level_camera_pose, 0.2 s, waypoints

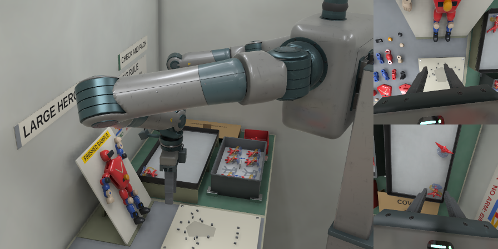R -36 769 1742, 0 100 0, -98 0 21, 57. L -34 756 1136, 0 100 0, 12 0 99, 54. Base. Camera 907, 1 41 91, 100 -2 0
R491692685500600500402500521057 L492689534500600500512500599054 B500500500

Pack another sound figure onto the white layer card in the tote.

R491695685500600500402500521057
